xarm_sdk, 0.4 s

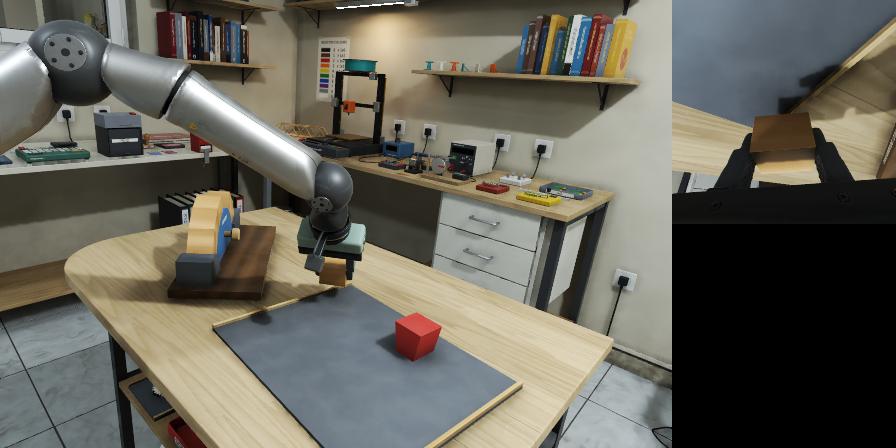R 715 -181 60, 44 30 -85, -57 82 0, 49. Base. Camera 162 -710 406, 68 66 -32, 71 -70 6
arm.set_servo_cartesian([714.7, -180.6, 59.9, 179.9, 32.3, -145.4])
arm.set_gripper_position(380)
base.move(0.0, 0.0, 0.0)

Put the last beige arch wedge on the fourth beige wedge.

arm.set_servo_cartesian([700.3, -112.0, 120.9, 179.8, 29.4, -143.7])
arm.set_gripper_position(303)
base.move(0.0, -0.1, 0.0)
